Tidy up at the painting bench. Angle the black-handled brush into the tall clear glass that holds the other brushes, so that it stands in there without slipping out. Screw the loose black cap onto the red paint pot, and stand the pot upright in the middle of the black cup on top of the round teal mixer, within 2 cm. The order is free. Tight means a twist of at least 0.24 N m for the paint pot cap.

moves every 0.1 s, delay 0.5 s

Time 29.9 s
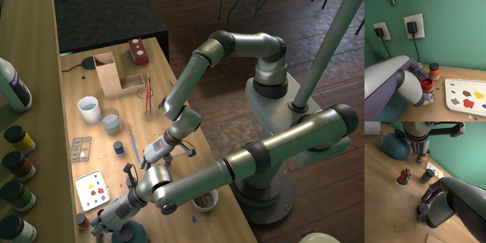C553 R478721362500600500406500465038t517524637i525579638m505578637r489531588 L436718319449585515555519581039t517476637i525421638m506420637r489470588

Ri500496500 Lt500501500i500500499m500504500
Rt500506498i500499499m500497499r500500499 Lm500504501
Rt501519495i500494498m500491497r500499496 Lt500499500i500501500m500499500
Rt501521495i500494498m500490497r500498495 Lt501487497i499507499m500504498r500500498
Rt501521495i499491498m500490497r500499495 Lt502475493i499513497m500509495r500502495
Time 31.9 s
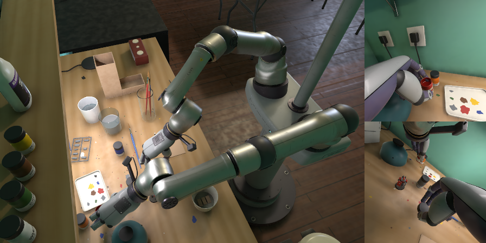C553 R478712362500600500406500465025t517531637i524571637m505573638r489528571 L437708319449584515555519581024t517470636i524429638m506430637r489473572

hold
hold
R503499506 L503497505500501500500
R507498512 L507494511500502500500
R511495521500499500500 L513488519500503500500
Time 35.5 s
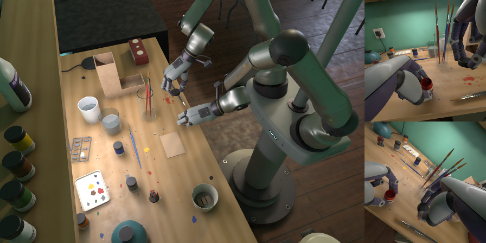C553 R493700442500600500410500457024t517531636i524572637m505573637r489528571 L503717420460585536585519550024t517471637i524430639m505431638r489472570

Lt501486496i500505497m500502497r500500508
Lt499504499i501491499m500489499r500498515
L500503500t499511500i501489499m500487500r500497515
Lt499514501i501487500m500485501
Lt499511501m500492501r500499505
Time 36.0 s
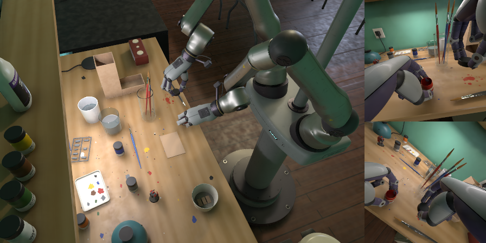C553 R493700442500600500410500457024t517531636i524572637m506573637r489528571 L503718420460584536585519550024t517471637i524429639m505431638r489472570

Lt500503500i500496500m500497500
Rt501528490i499486496m500483492 Lr500500501
L500500500501500500500i500501500
L500500499503501500500
L500500498505502500500
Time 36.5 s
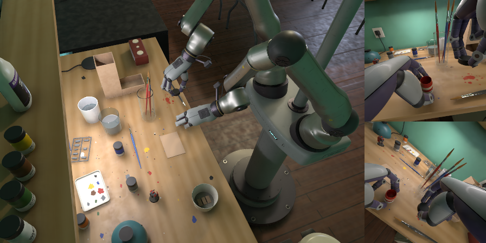C553 R493700442500600500410500457024t517531636i524572637m505573637r489528571 L503718420460585535585519550048t517481637i525417638m505416638r489469587

L500500498508504501500
L499501497512505501500
L499501496515506501500
L499501497516506501500
L499501497516507501500
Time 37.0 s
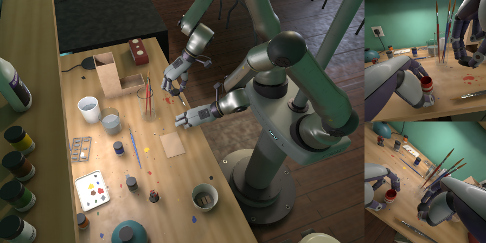C553 R493700442500600500410500457025t517531636i524571637m506573637r489528571 L503718420461584538585517549050t517482637i526415638m505415638r489470588

L499503498515507501500
L500504498513505500500
L500504498510504500500
L500504498506503501500
L500505499503501500500
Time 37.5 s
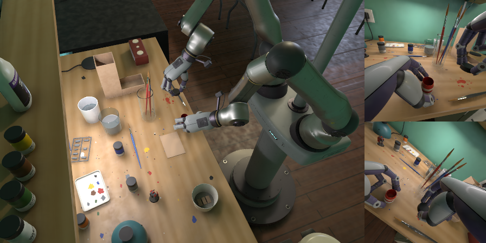C553 R493700442500600500410500457025t517531636i524571637m506573637r489528571 L502718420465571561590507543050t517482637i526415638m505415638r489470588

L500504500501500500500
hold
hold
R501501496 L499501500t500497500i500503500m500502501
R503501491 L499500501t500495500i500505500m500504501
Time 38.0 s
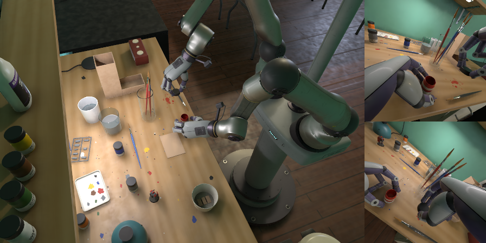C553 R493700442500600500410500457025t517531636i524571637m506573637r489528571 L503720419470558576593500537050t517482637i526415638m506415638r489470588

R506502483 L499500501
R508503477 Lt500496500i500505500m500505500
R509505471 Lt500496500i500505500m500506500
R510505468 Li500505500m500506500
R510505469 Lt500496500i500505500m500506500
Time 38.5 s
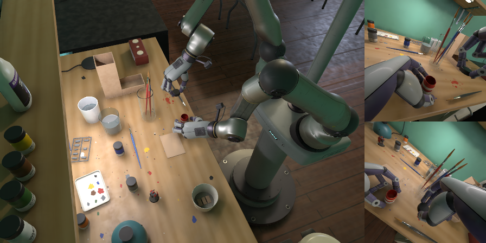C553 R494700441500600500410500457025t517531636i524571637m506573637r489528571 L502720419470557576593500537047t517481637i525416638m506417638r489470588

R509505474 Lt500496500i500505500m500506500
R508506480 Lt500496500i500505500m500506500
R505505486 Lt499500500i500505500m500506499
R503503491 Lt500494499i500503499m500504498r500500499
R502502494 Lt501482495i499507497m500509496r500501496
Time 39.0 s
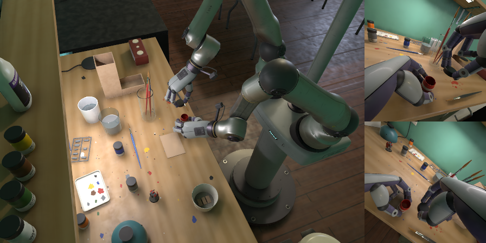C553 R498702427500600500410500457025t517531636i524571637m505573637r489528571 L502720420470558576593500537034t517475637i525424638m505423638r489470588

Lt503470490i499512496m500513494r500502495
R500501499 Lt503468489i499514495m500515493r500501495
Li499515495m500516493r500501495
Li499516495r500501495
R500500500 Lr500501495
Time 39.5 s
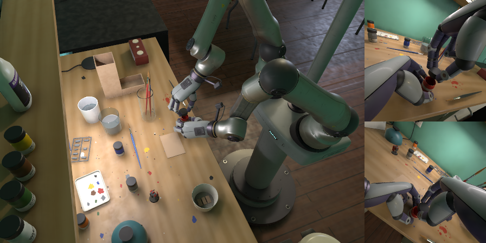C553 R502704418500600500410500457025t517531636i524571637m506573637r489528571 L502720420470558576593500537028t517473637i524429638m505428638r489470588

Lr500501495
Lr500501495
R501501499 Lt502470490r500501495
R501503499 L500501500r500500495
R501505499
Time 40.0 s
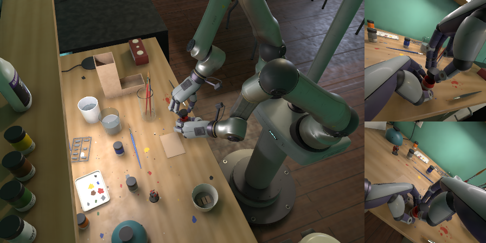C553 R502705418500600500410500457025t517531636i524571637m506573637r489528571 L502720420470558576593500537025t517470636i524429637m506428638r489472580

R501506499 L500502500
R501506499
R500506500 L500503500
R500505500
R500503500
hold
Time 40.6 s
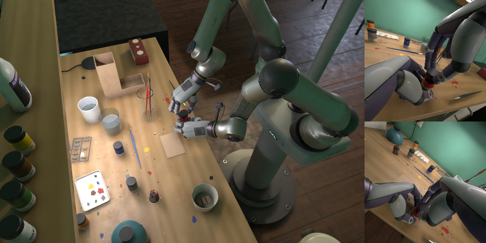C553 R502706417500600500410500457025t517531636i524571637m505573637r489528571 L502720420470558576593500537025t517470636i524429638m505428638r489472572

hold
R499501500500519500500
R499501500500538500500
R499501500500545501500
R499501500500546501500
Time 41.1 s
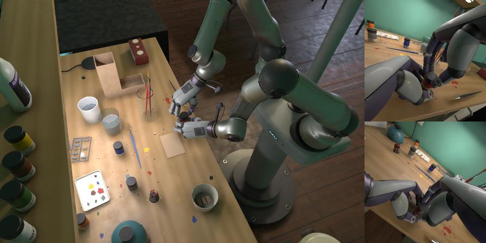C553 R502708417500600500410500457025t517531636i524571637m506573637r489528571 L502720420470557576593501537025t518471636i524429638m505428637r489472571

R499501500501546500500
R499501500501546500500 Lt501470489m500515494r500500499
R500501500501547500500
R500501501500546500500
R500501501500545500500
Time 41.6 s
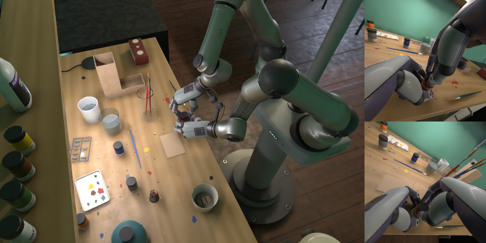C553 R502709417500600499400500508024t517531636i524571637m506573637r489528571 L502720420470557576593501537025t518471637i524430638m506428637r489472571

R500501501501545500500
R500501500501545500500
R500501500500545499500
R501501500499544499500
R501501500499544500500
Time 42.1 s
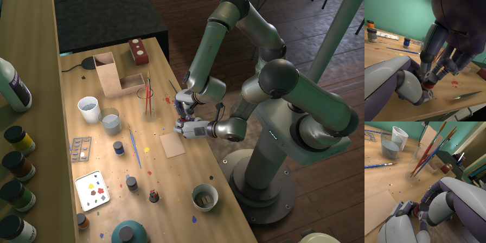C553 R502709417500600499442500581024t517531636i524571637m505573637r489528571 L502720420470558576593501537025t517471636i524430637m505428637r489472570

R501501500500538500500
R500501500500530499500t501521494i499490497m500487494
R500501500499517500500t500507498i500496499m500495498
R500501500499505500500t500499500i500501500m500501500
R501501499t500499500i500502500m500502500
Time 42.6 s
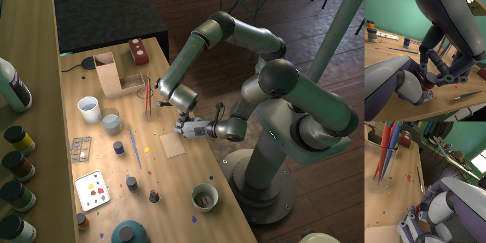C553 R502709418500600500523500597025t517531636i524571637m506573637r489528571 L502720419470558576593501537025t516471636i524430637m505428638r489472570

R500501499t500499500i500502500m500502500
Rt500499500i500502500m500502500
Rt499494500i501505500m500505500r500500503
Rt499490500i501510500m500508500r500501510
Rt499489499m500506500
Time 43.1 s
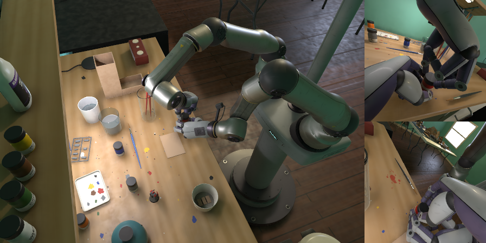C553 R502709418500600500557500582028t517529637i524572638m506574637r489528571 L502720419470557576593501537025t516471636i524430637m506428638r489472570

Rt499490500i500504500r500502510
Rt499491500r500502508
Rt499491501r500502507
hold
hold
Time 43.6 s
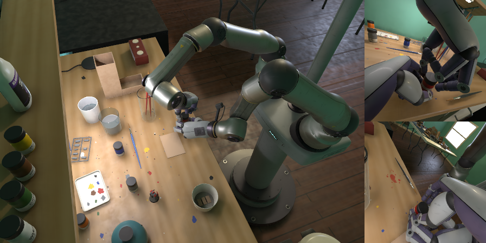C553 R502709418500600500556500583039t517525636i525581638m505581637r489528577 L502720419470557576593500537025t516471636i524430637m506428637r489472570

R499501500500481500500t499491501
R498501501500462500500
R499500500500455500500 Li499514495m500514495
R499500499500454500500
R500500499500453500500t500499500
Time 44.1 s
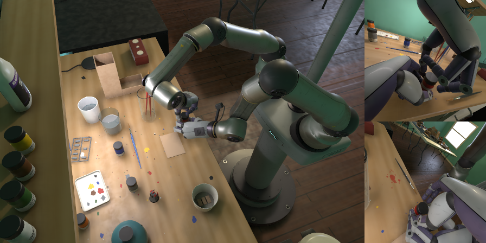C553 R502709418500600500556500583044t517522636i525583638m505582637r489530587 L502720419470557576593500537025t517471636i524430637m505428637r489472570

R500500499500453501500t501505500
R500500499500454501500t501507500
R500500499500455500500
R500499499500455500500
R501499499500455500500
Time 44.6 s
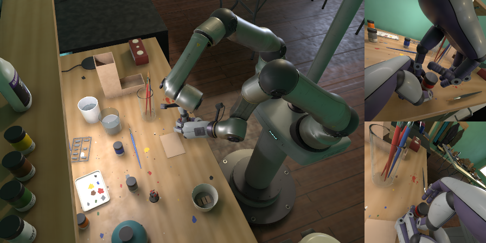C553 R502710418501600500490500600053t516514637i525583638m505582637r489531588 L502720419470557576593500537025t517471636i524430637m506428638r489472570

R501500499500456500500
R501500500500456500500
R501500500500455500500
R500500500499457500500
R500500500499463500500
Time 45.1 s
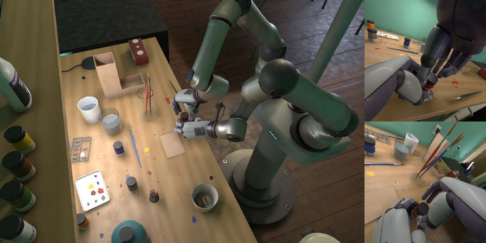C553 R502710417500600500418500557046t517520637i525583638m506582637r489531588 L502720419470558576593501537025t517471636i524430637m506428638r489472570

R500500500499470500500t500502500i500498500m500498500
R501501498499483499500t500504500m500496500
R502501498499494499500t500504500i500495500
Rt500505500m500496501
Rt500504500m500496501
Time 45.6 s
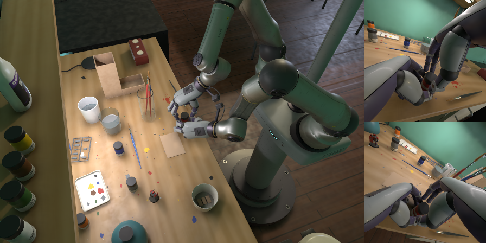C553 R502710417500600501403500477046t517521637i525584638m505582637r489531588 L502720419469557576593501537025t517471636i524430637m506428638r489472570

Rt500504500m500496500
Rt500499500i500499500m500494500
Rm500494500
Rm500495500
Ri500500499m500494500
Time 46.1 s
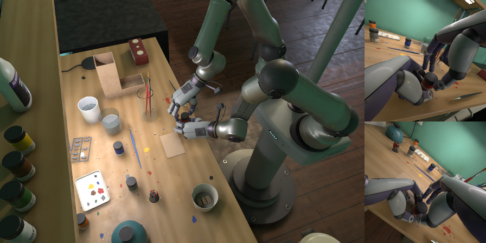C553 R502709418499600500410499457041t517525637i526588638m505578638r489531588 L502720419468557576593501538025t516471636i524430637m505428638r489472570

Rm500494500
R501502498t500504499i500498499m500498499
Rt501514497i499492500m500494497r500499497
Rt502525493i499486499m500489494r500498495
R501502498500503499500t503530490i499482498m500485492
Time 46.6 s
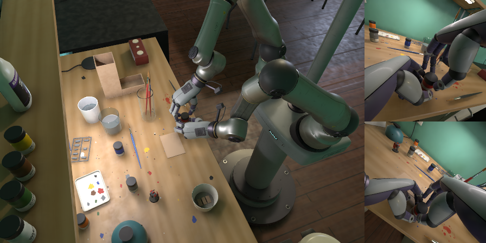C553 R502709418499600500410499457039t517525637i526589638m505570638r489531588 L502720419469557576593501538025t516471636i524430637m505428638r489472570

R501503499500518499500t502528491m500484492r500499495
R501503499500535499500t502527491i499482497m500483491r500499495
R500504499500543499500i499489498m500481491r500499495
R498504499500545500500i500496499r500499495
R498504499500546500500r500499495
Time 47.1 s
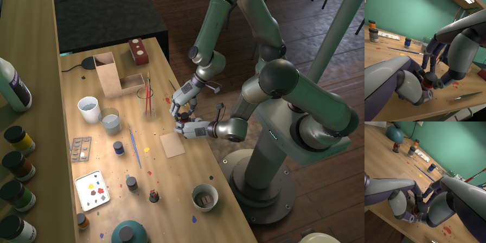C553 R502709418499600500410499457034t517529636i526589638m505569638r489529584 L502720419469557576593501538024t517470636i524430637m505428638r489472570

R499504499500547500500t501526491r500499495
R499505500500547500500r500500495
R498505500500547500500
R498506501500546500500
R499506501500547500500
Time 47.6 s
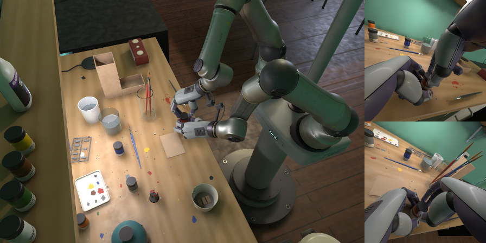C553 R502710418500600500402500522025t517531636i525575636m506569638r489528577 L502720419469557576593500537024t517470636i524429638m506428638r489472570

R499505501500546500500t503527491m500483493r500500499
R499505501501546499500
R499505501501546499500
R499505502500546500500
R499505502500540500500 L501503500
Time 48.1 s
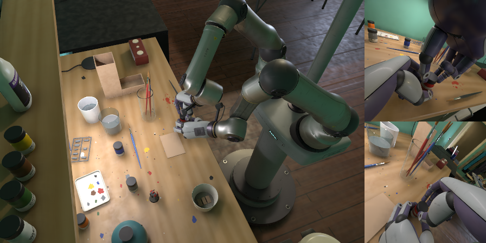C553 R502710418500600499459500591025t517531636i525575636m505569638r489528571 L502720419469558576593501537025t517470636i524429638m505428638r489472570

R499504502501532500500t510527491m500482492 Li499516495m500517493
R500504502501519500500 Lt505472491
Rt514527491m500481491
hold
hold
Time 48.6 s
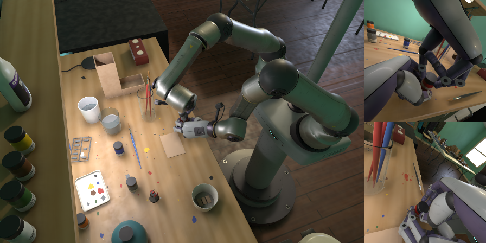C553 R502710418500600499531501595024t511531635i525574636m505570638r489528571 L502720420470558576593501536025t515469636i524429638m505426639r489472570

R499503502500506500500t514526491m500483492
R499503502500509500500
R499503502501507500500t515526491i499496499
R499504502 Li499518493
Rt513523492i499493499m500488494
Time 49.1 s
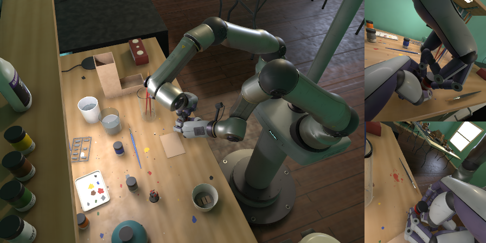C553 R502710418500600500551500586023t510532635i525574636m506569638r489528571 L502720420470558576593501536025t516469636i524428638m505426639r489472570

hold
Rt510518495i499495499m500491496
Rt503506499i500498500m500497499
Rt500499500i500501500m500501500
Ri500502500m500501500
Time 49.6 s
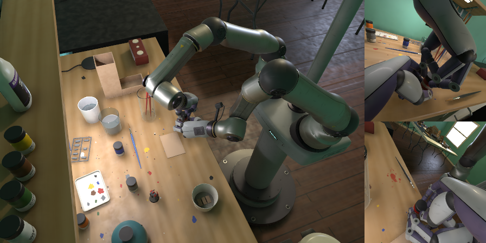C553 R502710418500600499556501583020t513534635i525576636m506565637r489528571 L502720420470558576593501536025t517469636i524428638m505426639r489472570

Rt502499500i500503500m500502500
Rt503499500i500503500m500503500
Rt504494500i501506500m500509500r500500503
Rt506487501i501511501m500517501r500501510
Rt507486502m500521501r500501512
Rt507487502i500506501m500512501r500502510
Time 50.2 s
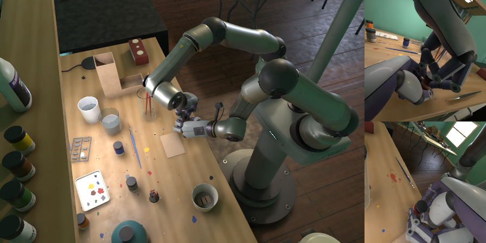C553 R502710418500600499557501582024t510531635i525577637m505566637r489528571 L502720420470557576593501536025t518469636i524428638m505427638r489472570

Rt507488502i500500501m500503501r500502508
Rt508488501i500498500m500497500r500502506
R498500499t508489501i500496500 Lt500472490i499517495
R498496499t509489501
R498491500500501500500t509488501
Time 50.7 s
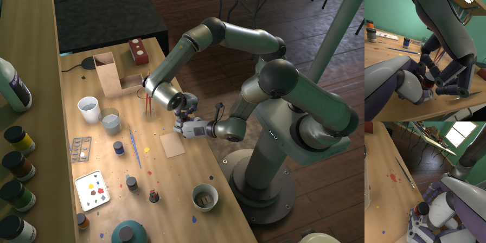C553 R502711419500600500557500582050t513522636i526589638m505587637r489529582 L502720420470557576593501537025t518470636i524429637m506428638r489472570

R498487502500497501500 L503500500
R498484504500491501500 L502497499500499500500
R500486508501482501500 L500491494500497500500
R499489512502473502500t497503500 L496487488500494500500t500478493i499513496m500512495
R499495515503464502500t494507500 L493485479500490500500t500480494i499511496m500511495
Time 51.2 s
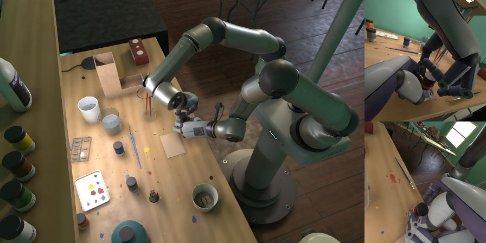C553 R503710419500600500556500583049t515520636i526585638m506585638r489530588 L502720420470557576593500536025t518470636i524428637m506428638r489472570

R498500518504459501500t494508500 L490485470500486500500m500511496
R500503519506456499500t493511499 L486484460500482501500t505475493i500508498
R499503518508455498500t495507499 L484488455500480500500t507471491i500509497m500512495
R498502517509456496500t499502500 L484489453500478500500t506470490i499512496m500514494
R499502517510456495500 L484489452499477500500t504470489i499515495m500515493
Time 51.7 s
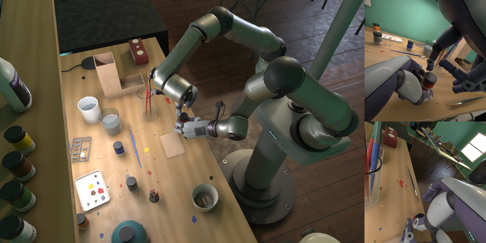C553 R501703423497600501526500597059t522509637i526585638m505585638r489530588 L501716416466558574591499542025t516471636i524430637m506428638r489472570

R499503517511457495500 L483489452499477500500
R499503516512458495500 L484490453500478500500
R499503516513458494500 L483489453500478500500
R499502516514459494500 L483489453500477500500
R499503517514460494500 L482489452499477500500
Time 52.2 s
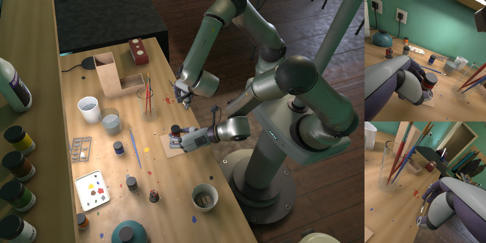C553 R500705433497599511445490583050t516519637i526585638m506585638r489530588 L492709392442557558570500571025t516470636i524430637m505428638r489472570

R500503516513463495500 L482489453499477500500
R500503515512469496500 L482489453500477500500
R500503514510476497500 L482489454500478499500
R499502511507484498500 L482489453500478499500t503474491i499514495m500514494
R499501508504490498500 L482489454500478500500t503472491i499515495m500515494
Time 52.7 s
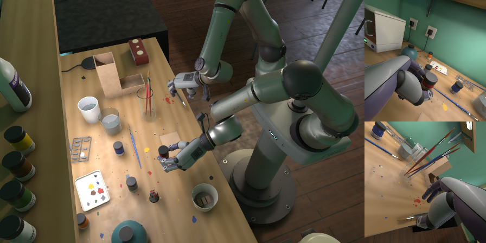C553 R499706443491595531402486515050t516518637i526585638m506585638r489530588 L483703366423557530536499593025t516470636i524429637m505428638r489472570

R500500504502494499500 L482489454500480500500t503475492i499513496m500513495
L481489453499482500500t502480494i499511497m500511496
R500500500 L482490454499486500500t503476493i499512496m500512495
L483492456500489501500t503473491i499514495m500514494
L485494460500493501500t503471490i499516495m500516494
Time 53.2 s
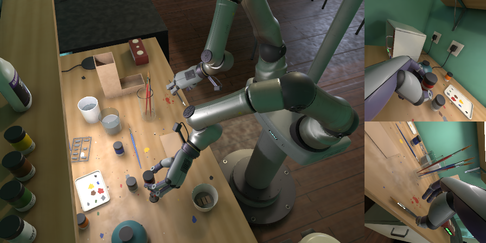C553 R498707450480589541406494467050t516518637i526585638m505585638r489530588 L472698339418558496495500600025t516470636i524430637m505428638r489472570

L487498468500497500500
L490500475499498501500
L494503483499499501500m500515493
L496503490t503473491i499514495m500514494
L498502494t502479494i499511496m500511495
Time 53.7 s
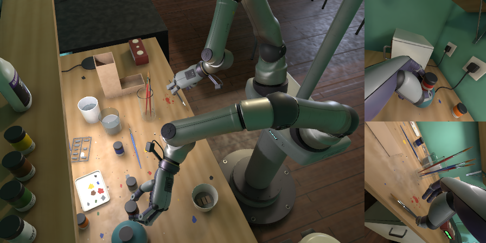C553 R498707451479588542407495463050t516518637i526585638m506585638r489530588 L463693313423558473467500594025t517470636i524429637m505428638r489472570

L499501497
hold
hold
hold
L500502500
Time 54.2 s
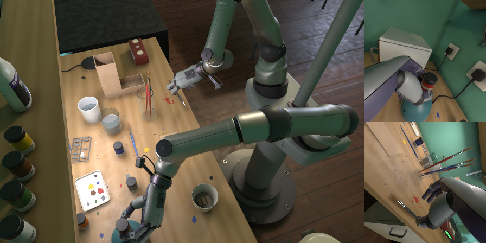C553 R498707451479589541407495463050t516518637i526585638m506585638r489530588 L459694303423558471465500594025t517471636i524430638m505428638r489472570

L500504500
L500508500
L500509500
L500509499
L500508500
L500506500
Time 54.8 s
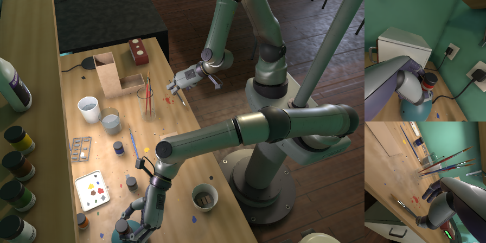C553 R498707451479589541407495463050t516518637i526585638m506585638r489530588 L459694302423557471465500594025t517471637i524430637m505428638r489472570

L500503500
hold
hold
L500500500
hold
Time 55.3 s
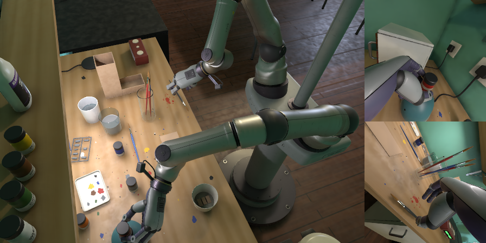C553 R498707451479589541407495463050t516518637i526585638m505585638r489530588 L459699302423557471465500594025t517471637i524430637m506428638r489472570

Lt501484496i500507498m500508497
Lt500494499i500503499m500503499
Lt500501500i500499500m500499500
Lt500501500i500499500m500499500
Lt500501500i500498500m500498500
Lt500502500i500498500m500498500
Lt500505500i501494500m500493500r500500503
Lt500510499i501489500m500489499r500499510
Lt500508500i501489500r500499510
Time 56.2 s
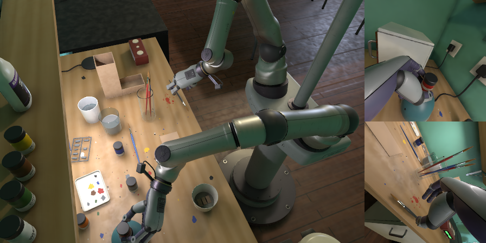C553 R498707451479589541407495463050t516518637i526585638m505585638r489530588 L459700302423557471465500594027t516472637i524429637m506427638r489472570

Lr500498510
Lm500498500r500498509
hold
hold
L502498501r500499502
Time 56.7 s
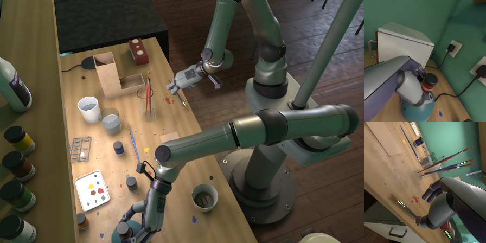C553 R498707451479589541407495463050t516518637i526585638m506585638r489530588 L459699302423557471465500594040t516478637i525422638m505420638r489472574

L505496502
L509493503
L512490505
L518484507
L524481509
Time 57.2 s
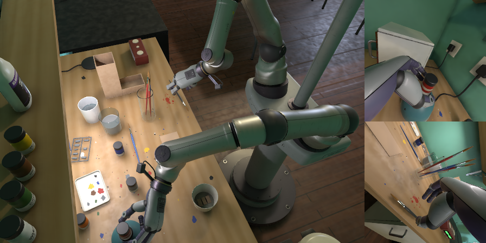C553 R498707451479589541407495463050t516518637i526585638m506585638r489530588 L459699302423557471465500594052t516483637i526415637m505414638r489470587

L529478511
L531477512
L529478511
L525481509
L517487507
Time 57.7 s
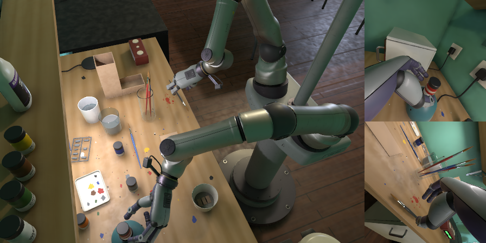C553 R498707451479589541407495463050t516518637i526585638m506585638r489530588 L464694304423557471465500594052t516483637i526415637m506414638r489469588

L511491504
L506496502
hold
hold
hold
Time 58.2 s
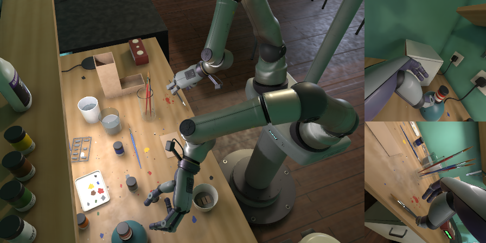C553 R498707451479589541407495463050t516518637i526585638m506585638r489530588 L480683310423557471465500594052t516483637i526415637m506414638r489469588

Rt500499500i500501501
Rt500493501i501508502m500489497
Rt500482501i502518502m500473487
Rt501477500i503525499m500460472
Rt501478498i502518498m500466469
Rt500485497i501513497m500481480
Rm500493490
